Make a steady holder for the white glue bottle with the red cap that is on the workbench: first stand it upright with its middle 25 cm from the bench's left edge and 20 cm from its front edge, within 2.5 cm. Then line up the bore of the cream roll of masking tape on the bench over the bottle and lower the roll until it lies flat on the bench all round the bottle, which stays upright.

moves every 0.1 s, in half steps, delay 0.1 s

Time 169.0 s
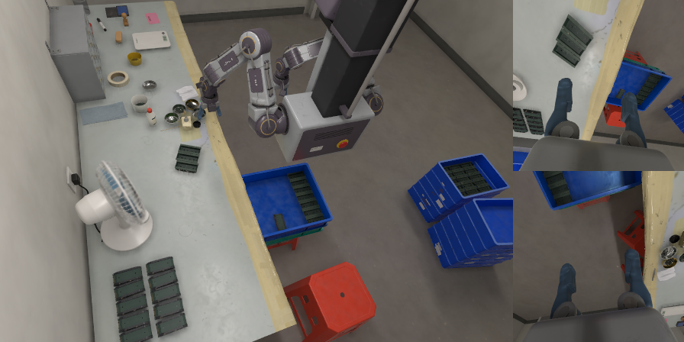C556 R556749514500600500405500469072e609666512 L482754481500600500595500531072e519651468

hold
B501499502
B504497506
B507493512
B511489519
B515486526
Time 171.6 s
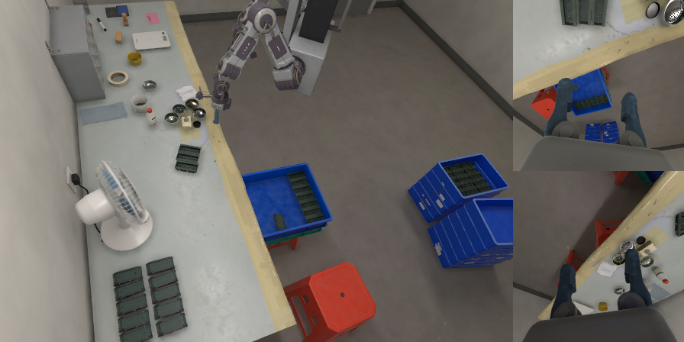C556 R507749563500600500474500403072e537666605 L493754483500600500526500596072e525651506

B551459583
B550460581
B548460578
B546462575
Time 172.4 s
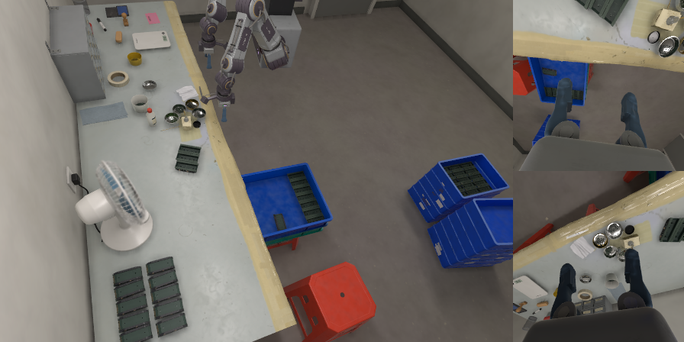C556 R473749564500600500520500402072e480666616 L497754486500600500480500598072e514651522

B533472554
B529475549
B526477543
B522480537
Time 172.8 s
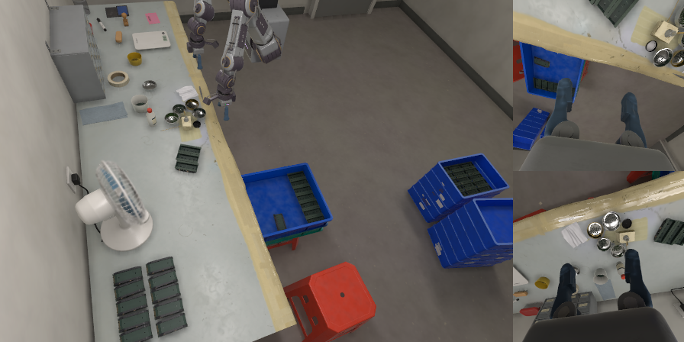C556 R461749561500600500536500407072e460666613 L497754488500600500464500593072e509651526

B518483532
B515487526
B512490520
B508493513
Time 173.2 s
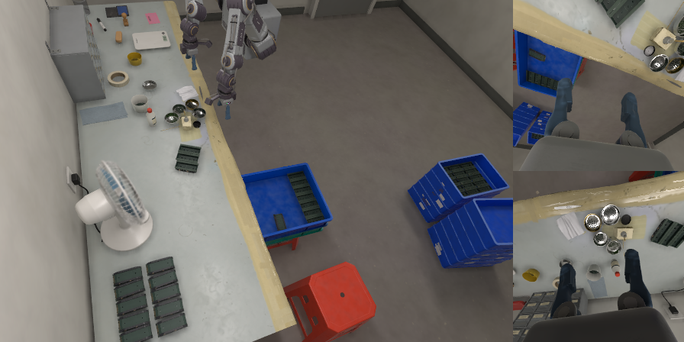C556 R454749558500600500545500411072e448666610 L498754490500600500455500589072e506651528

B504496506
hold
hold
hold
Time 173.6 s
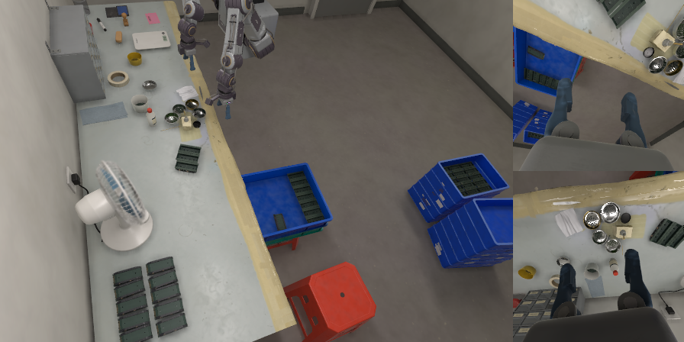C556 R453749557500600500547500412072e445666609 L498754490500600500453500588072e504651528

R500504500 L500504500
R500514500e500514500 L500514500e500514500
R500530500e500530500 L500530500e500530500
R500548500e500546500 L500548500e500546500
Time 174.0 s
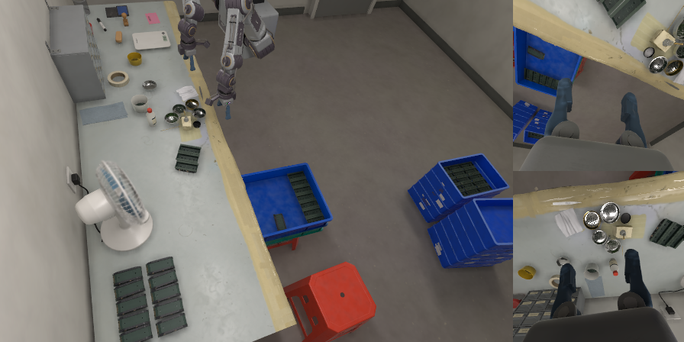C556 R453750557500600500547500412072e445666609 L498754490500600500453500588072e504651528

R500562500e499558497 L500562500e497558495
R500568500e497562497 L500568500e496562492
R500564500e499560497 L500564500e497560495
R500558500e500556500 L500558500e498556499
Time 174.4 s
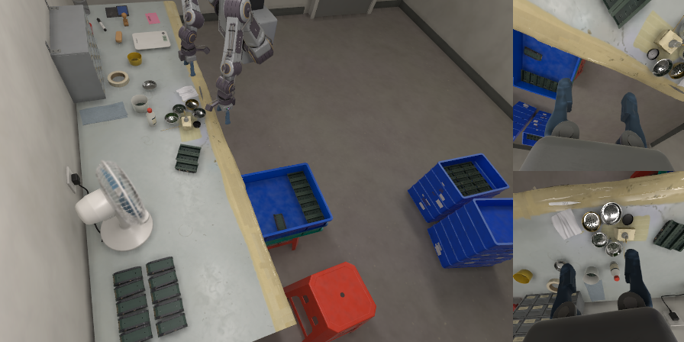C556 R453759557500600500547500412072e445675609 L498764490500600500453500588072e504660527

R500554500e500554500 L500554500e499554502
R500552500e500554500 L500552500e501554503
R500554500e500554500 L500554500e501554503
R500554500e500554500 L500554500e501554503
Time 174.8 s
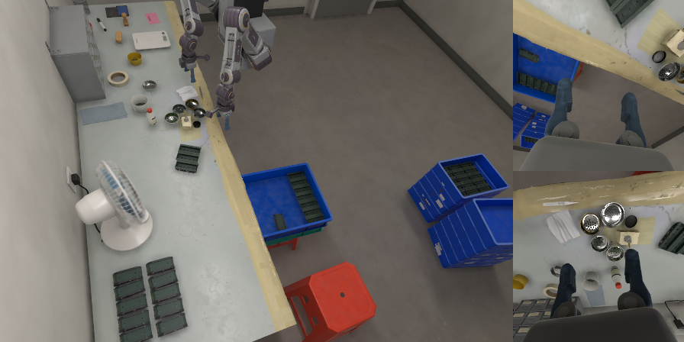C556 R453768557500600500547500412072e445684609 L498773490500600500453500588072e504669527

R500554500e500554500 L500554500e500554500
R500552500e500554500 L500552500e500554500
R500546500e501550503 L500546500e503550505
R500534500e503542505 L500536500e506542508
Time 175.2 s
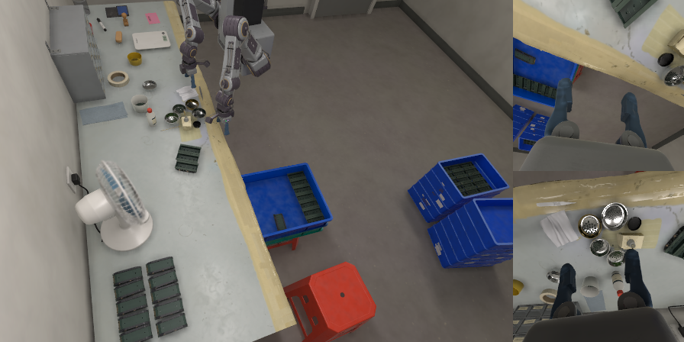C556 R453777557500600500547500412072e445693609 L498782490500600500453500588072e504678527

R500520500
hold
hold
hold
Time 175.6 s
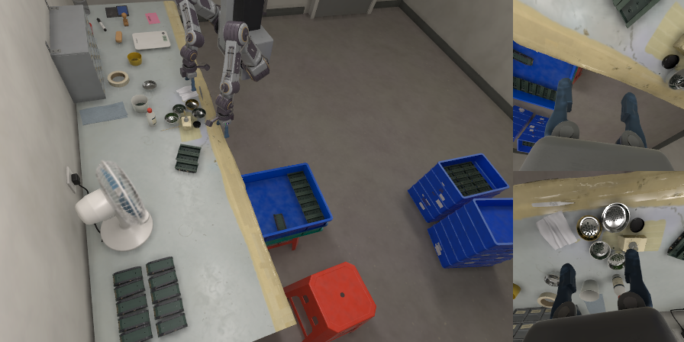C556 R453781557500600500547500412072e445698609 L498786490500600500453500588072e504683528

R485504508497510497472 L488502504499504502500
R468506514494522494500 L476502509501508504500
R442510523489540490500 L459504516499512508500
R422514531485554487500 L444506521501516511500
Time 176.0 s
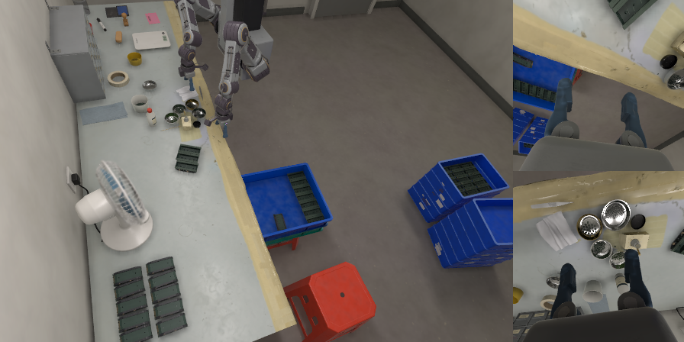C556 R450782558502600498541497409068e443699611 L495786490499600500455500589072e504683529

R403520539482568484500 L430506527499522515500
R385522546479578480500 L415508533501526517500
R375524551478584478500 L406508536500530519500
R371524552476588477500 L398510540500532519500
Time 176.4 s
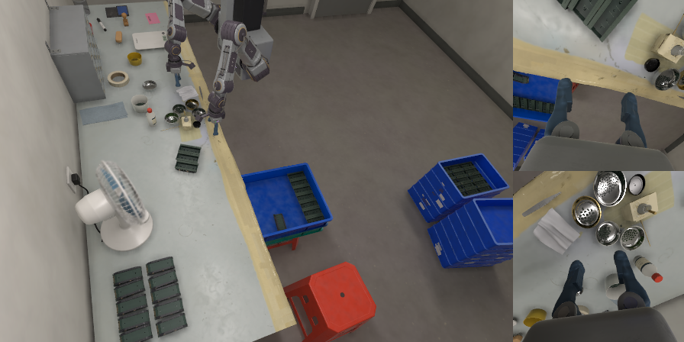C556 R434785564509599486503485401044e431703623 L484788495491600500467497594072e502684530

R371524552476590477500 L394508540499532521500
R368524553475590479500 L393508542499534521500
R366524552475590479500 L391508542499534523500
R366522552475590479500 L391508542499534523500
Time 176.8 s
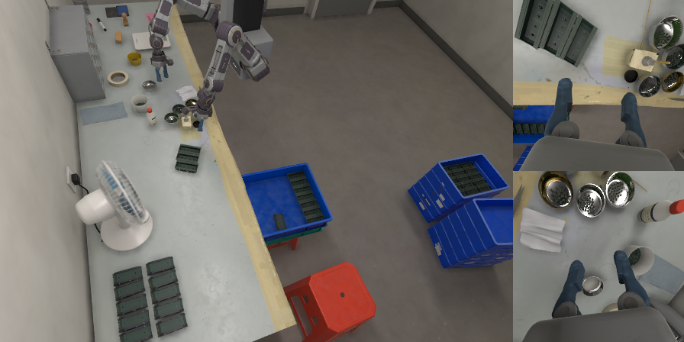C556 R412788572510594467452476416044e422712641 L466789501481598503485495599072e498686531

R366522552473590478500 L391508542501534523500
R366522554473588478500 L393508542501534522500
R364522554475588479500 L393508542501534522500
R364522554475590479500 L393508542499534521500
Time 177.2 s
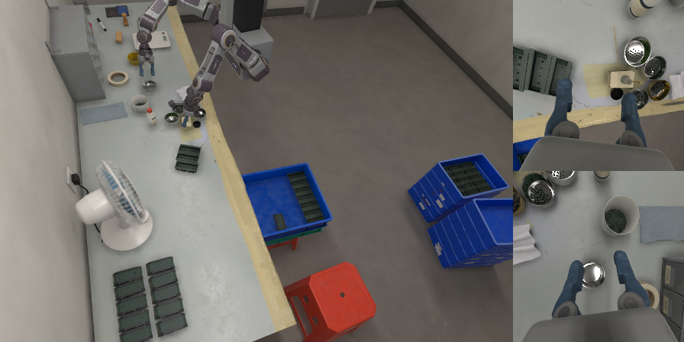C556 R390792580501588452415475454044e419721654 L449790508470595507505494600072e493690531

R364522554475590479500 L391510542499536523500
R369522551475590479500 L394512540498536525500
R388522545475588479500 L403520537499534523500
R410526535477584482500 L415530533499528521500
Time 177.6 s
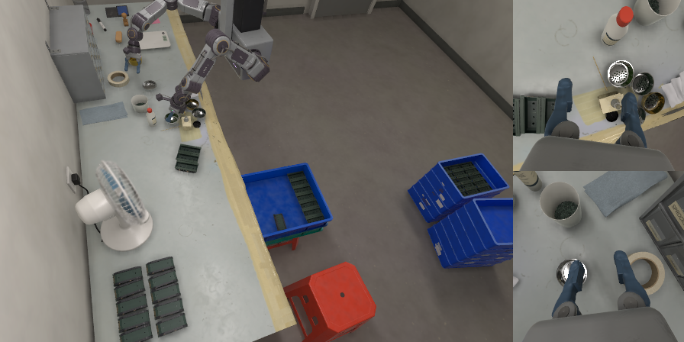C556 R368796589485581444401485504044e418729658 L431792514461591514526496597072e487696530

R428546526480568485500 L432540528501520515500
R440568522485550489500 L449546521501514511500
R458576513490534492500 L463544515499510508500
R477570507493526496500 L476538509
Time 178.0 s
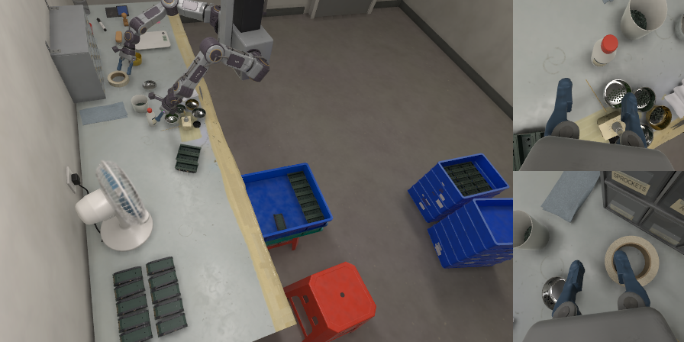C556 R356804594472578444409497541044e417737658 L420799519456588519537499593072e481705528

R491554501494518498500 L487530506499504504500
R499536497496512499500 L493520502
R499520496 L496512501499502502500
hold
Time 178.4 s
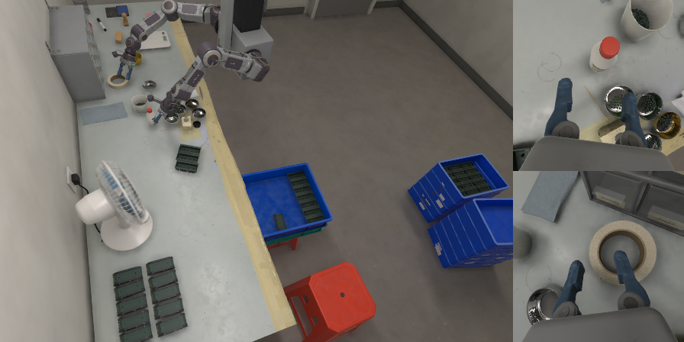C556 R354813595468577445414500551044e417743656 L418803520455587520539500592072e478710527

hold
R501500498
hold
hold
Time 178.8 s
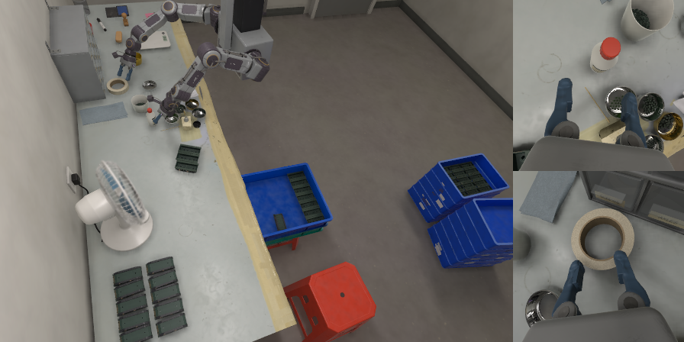C556 R354814594467577445414500551044e417744656 L417804520454587520540500592072e478711527

hold
R504500482 L492510504
R506500464 L482520509
R510498440 L468532514
R510500427 L458538518
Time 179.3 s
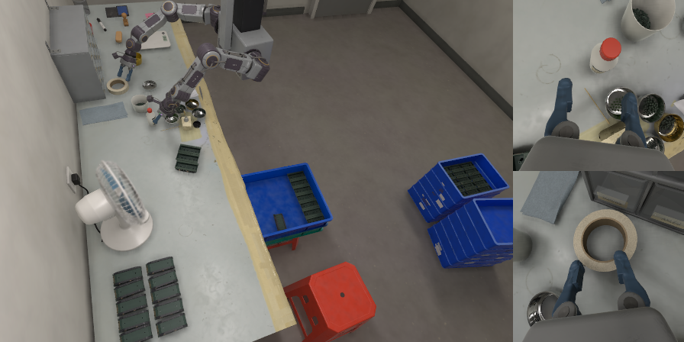C556 R354814592467577445414500551044e417744654 L416805520455587520540500592072e478712527

R510510432 L453538520
R508524446 L453534520
R507538466 L455528521
R503544484 L459522520
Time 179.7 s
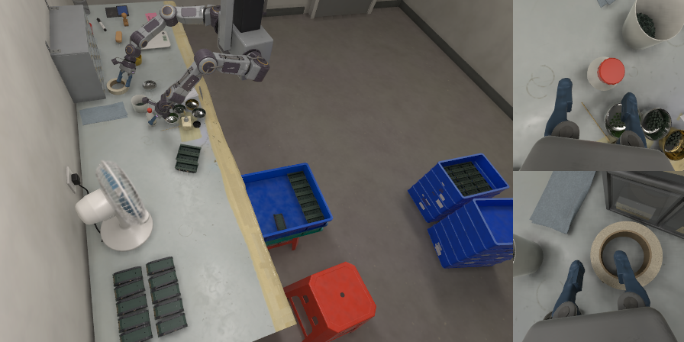C556 R356815582467577445414500551044e416746646 L409811523455587520540500592072e474720527

R501542496 L470516515
R500532500 L478510509
R500518500
L493502502
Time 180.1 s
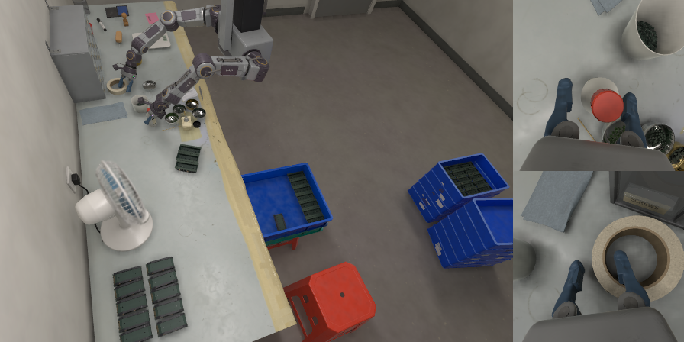C556 R356821580467577445414500551044e417750642 L404814526455587520540500592072e472726528

hold
hold
hold
R500500500500500500460 L500500500500500500460
R500500500500500500460 L500500500500500500460
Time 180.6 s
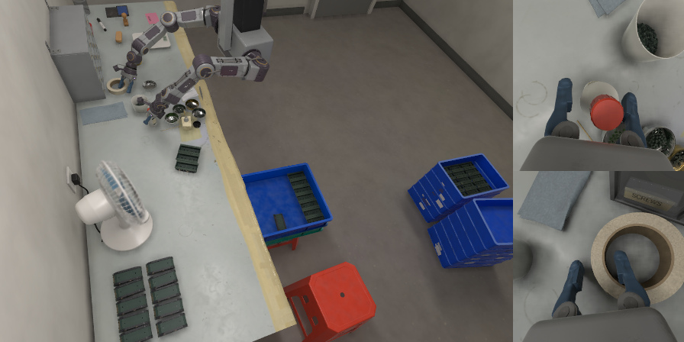C556 R356823580467577445414500551044e417751642 L403815526454587520540500592072e472727528

R500500500500500500460 L500500500500500500460
R500500500500500500462 L500500500500500500460
L500500500500500500460
L500500500500500500460
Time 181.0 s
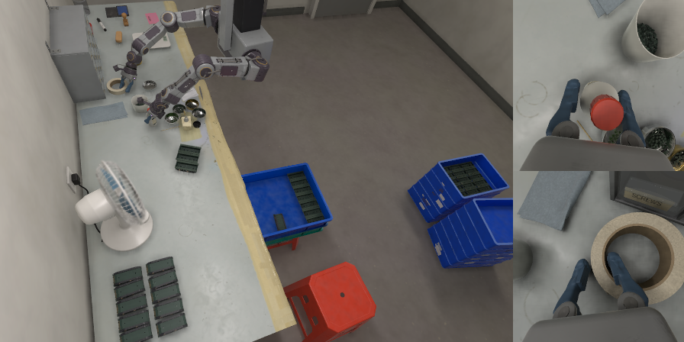C556 R356823580467577445414500551022e417751642 L403815526454587520540500592048e472727528

L500500500500500500490
L500500500500500500490
L500500500500500500490
hold
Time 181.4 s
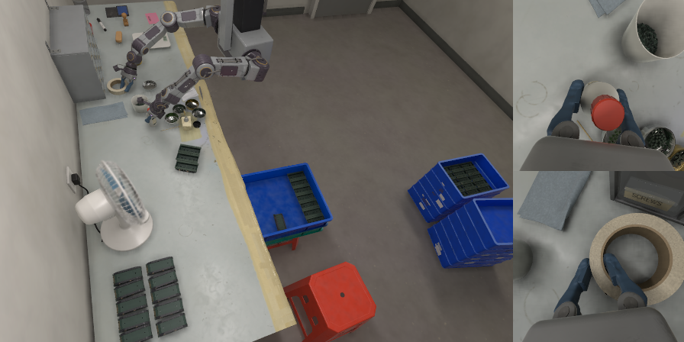C556 R356823580467577445414500551015e417751642 L403815526454587520540500592042e472727528

R500496500
R508480503 L500494500
R515460505 L500486500
R528430510 L500474500
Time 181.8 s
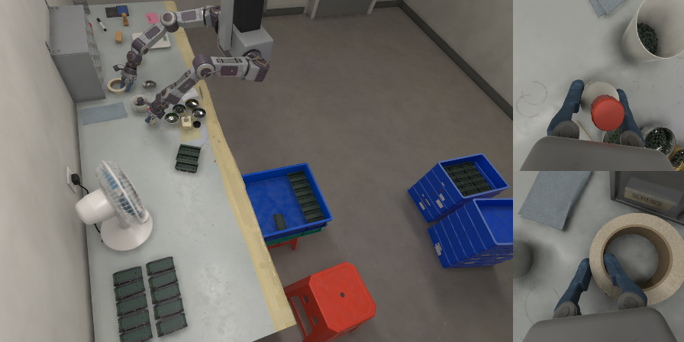C556 R357822580467577445414500551015e417751643 L403815526454587520540500592042e472727528

R540406513e497444573 L499468502
R549386517 L500458500
R556376517 L500452500
R566384512501492498500 L500444500
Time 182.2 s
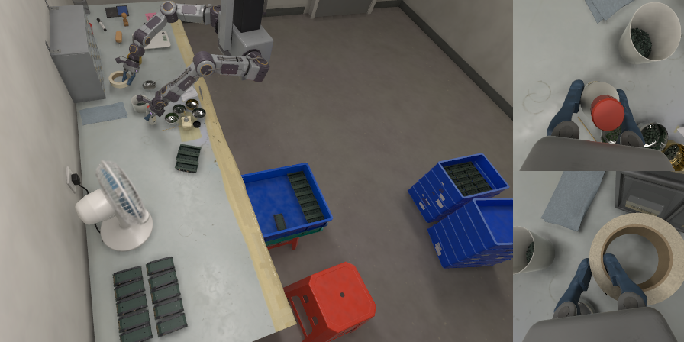C556 R362809582467576445414500552015e417742654 L403810526454587520540500592042e473723529

R573402503501484498500 L500440500
R573430495501470498500 L500436500
R569454489500460500500 L500432500
R566472484500452500500 L503432499
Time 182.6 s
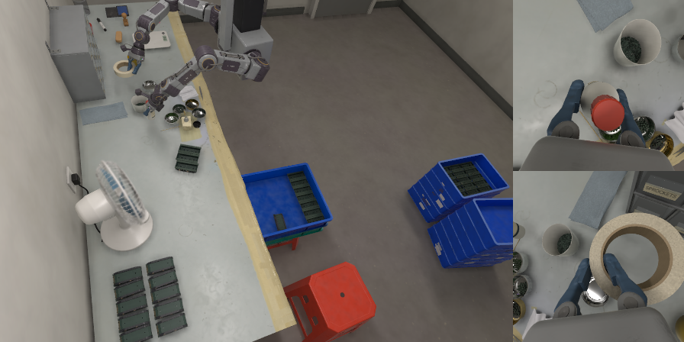C556 R373792583471577443411500546015e419733664 L403800526454587520540500592042e475716530

R567484482500448500500 L507432498
R572490480501448498500 L518440496
R574494481501448498500 L527446494
R575494479501448498500 L534458492
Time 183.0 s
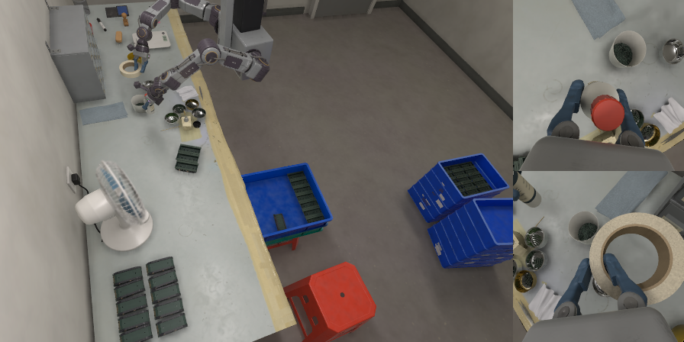C556 R384788581487577437402500520015e419731666 L404789526454587520540500592042e478708531

R575494479500446500500 L534470492
R572494480500446500500 L532480492
R570496481500448500500 L530486493
R562496485500456500500 L525492494
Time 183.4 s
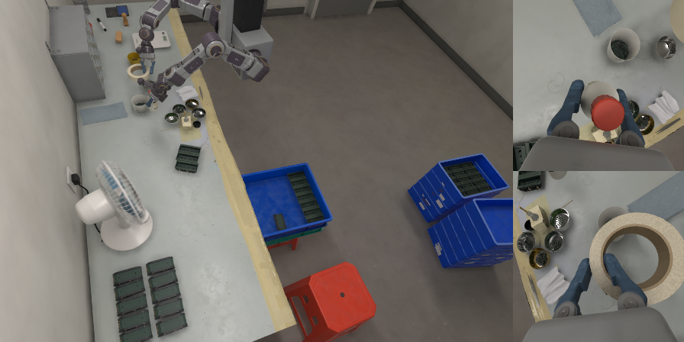C556 R396787577506577436400500491015e419729664 L410783525454587520540500592042e482702532

R553498486501464498500 L520494496
R537498489501474498500 L514496496
R523498493498482499500 L511498497
R512498496
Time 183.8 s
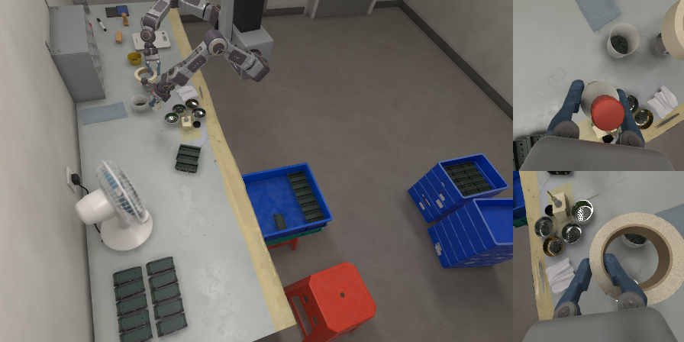C556 R405787575520577439405500469015e419728661 L413782524454587520540500592042e484699532

R507498498500494500500
R502498501500498500500
hold
hold
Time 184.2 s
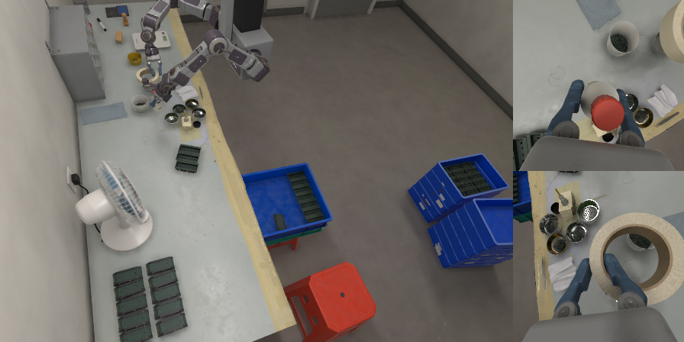C556 R407786575523577440406500465015e419728661 L414782524454587520540500592042e484698532

R500500500
B501501501
B501505502
B503512503
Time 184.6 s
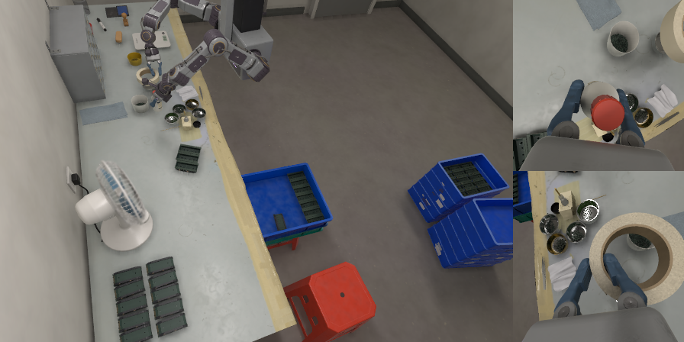C556 R407786575523577440406500465015e418728661 L414782524454587520540500592042e484698532

B504518504
B506525505
B507530507
L501498498 B508536509
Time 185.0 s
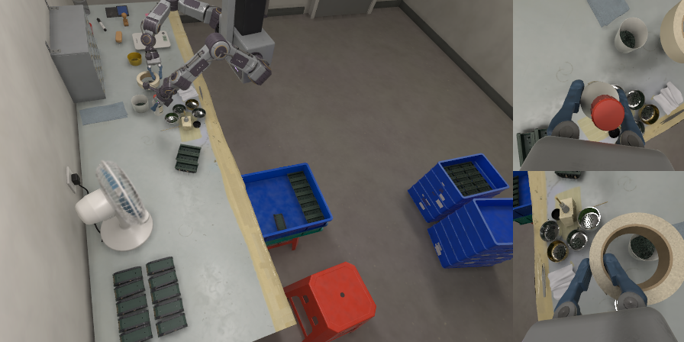C556 R409786566524577440407500464015e420728652 L417782515454587519539500592042e487698524

B509541510
B510547511
B511551512
B513555513
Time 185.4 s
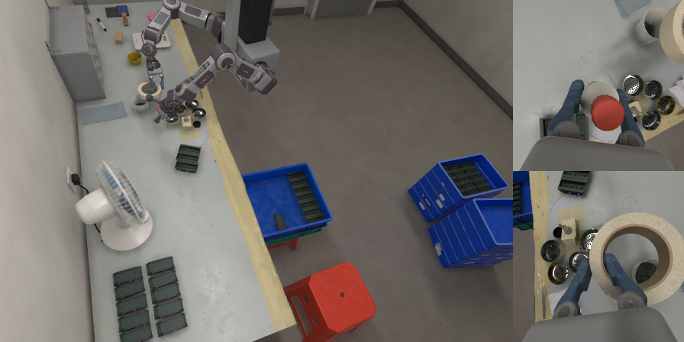C556 R414786549525577441408500461015e423728633 L423782499454587518536500593042e494698507

B514559514
B514563515
B514566516
B514568517
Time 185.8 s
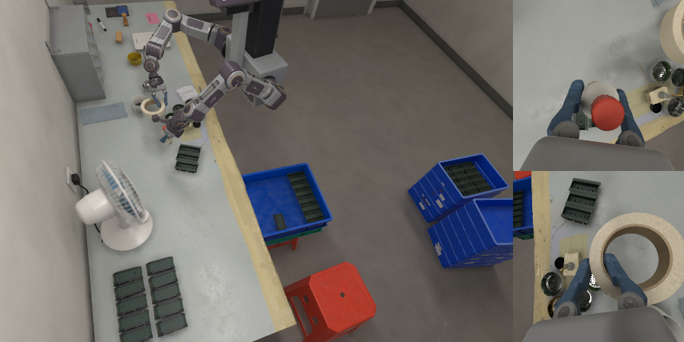C556 R424786517528577442410500457015e429728604 L436782467453587516532500595042e505698481

B515570517
B516572517
B516572517
B516572517
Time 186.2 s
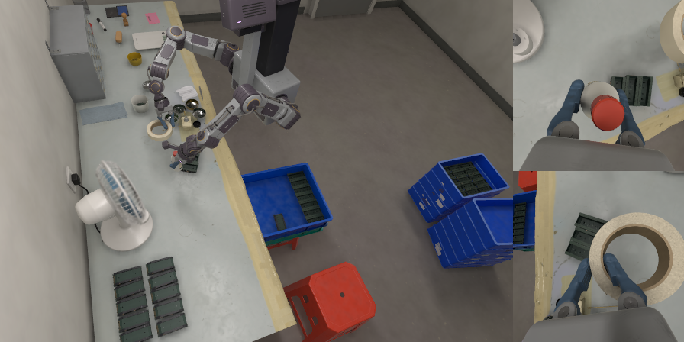C556 R438786483531577443412500453015e438728570 L451782434452587513527500596042e520698451

B516572517
B516572517
B515570517
B514568517
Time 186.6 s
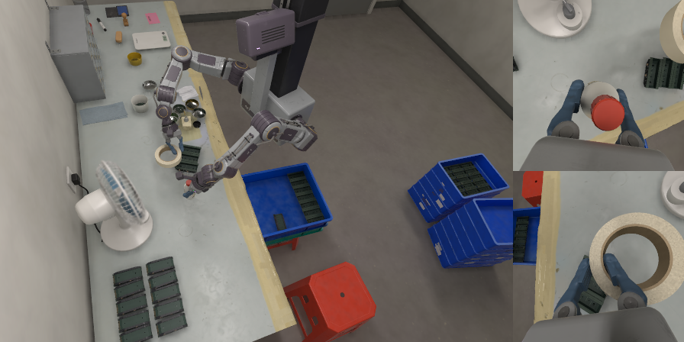C556 R453786449534576445414500448015e448728535 L469782400452587511522500598042e537698421

B514566516
B514563515
B514559514
B513555513
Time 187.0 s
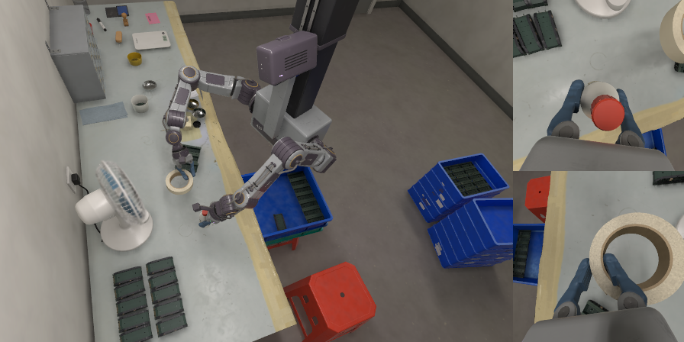C556 R469786418536576447417500444015e460728504 L487782370451587509517500598042e554698394

B511551512
B510547511
B509542510
B508536509
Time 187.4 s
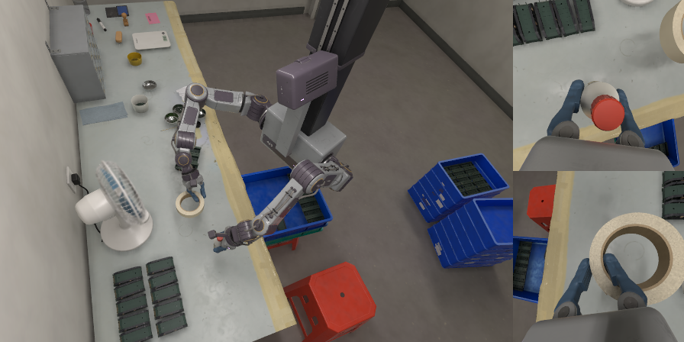C556 R482786394538576448419500441015e470728480 L502782347451587507514500599042e567698374

B507530508
B506524506
B504518504
B503512503
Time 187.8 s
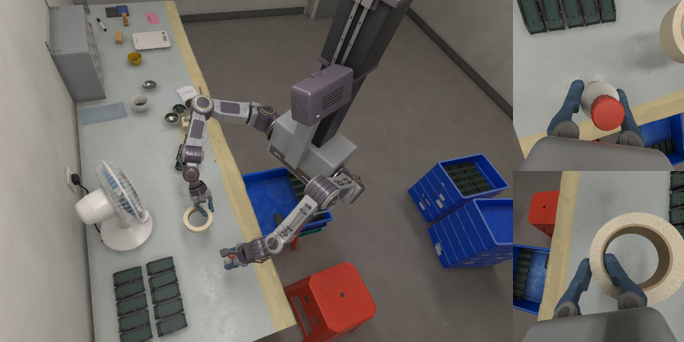C556 R489786381539576449421500439015e476728466 L511782334451587506512500599042e576698361

B501506502
hold
hold
hold
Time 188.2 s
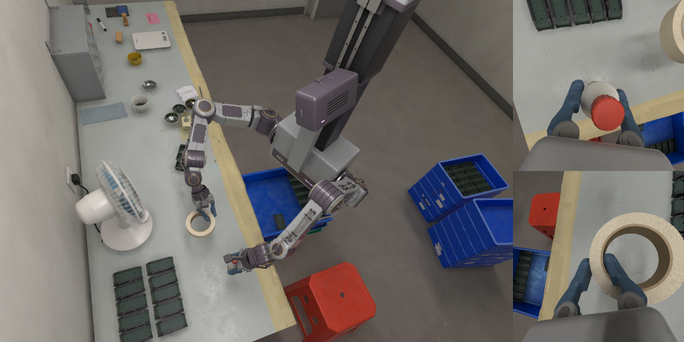C556 R492786377540576449421500439015e478728462 L514782330451587505511500599042e579698359

hold
L500518500
L499540502
L497572501
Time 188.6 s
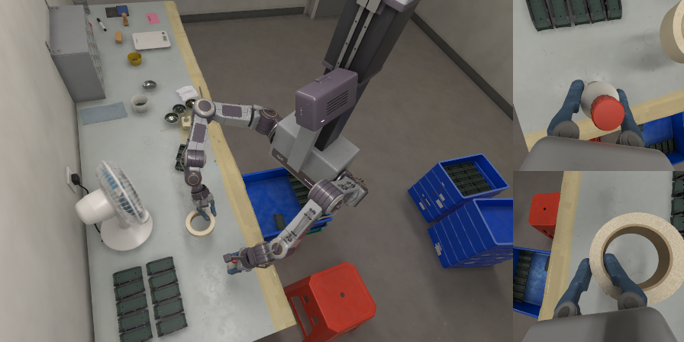C556 R492786377540576449421500439015e478728462 L514783330451587505511500599042e578699359

L497594501
L497610501
L497614501
L499606502
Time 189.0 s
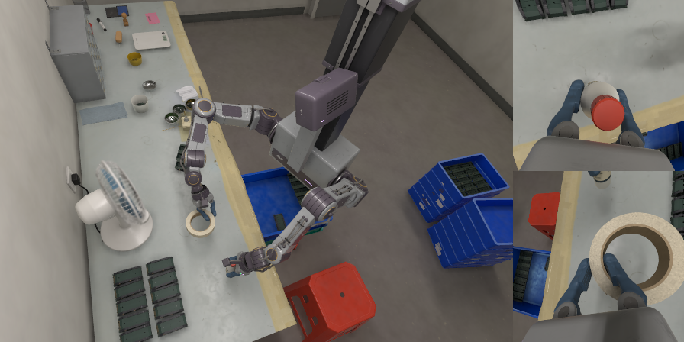C556 R492786377540577449421500439015e478728462 L513796330451587506511500599042e574707355

L500590500
L500566500
L502544501
hold
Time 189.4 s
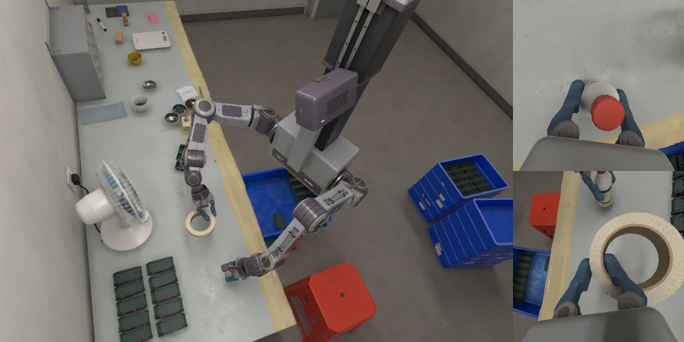C556 R492786377540577449421500439015e478728462 L513812330451587506511500599042e571718352

L500510500500500500531
L500504500
hold
L500502500
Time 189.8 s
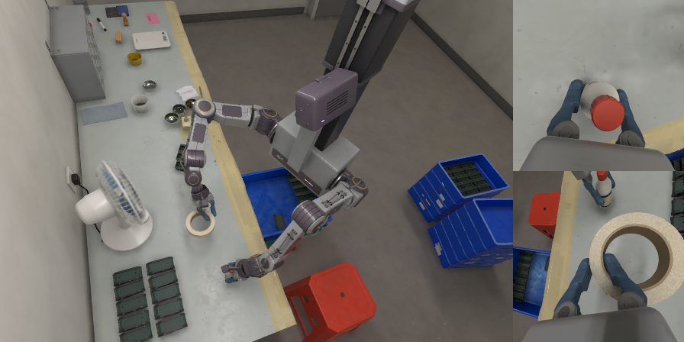C556 R492786377540576449421500439015e478728462 L513815330451587505511500599047e570720351

hold
hold
hold
hold
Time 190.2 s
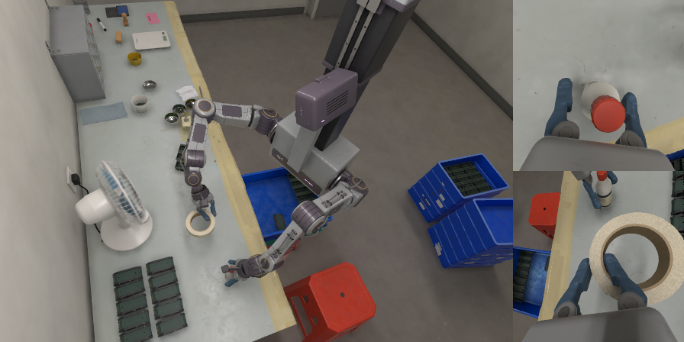C556 R492786377540576449421500439015e478728462 L513815330451587506511500599072e570720351

hold
L513490498
L528476497
L549460493
R503500497 L565448490
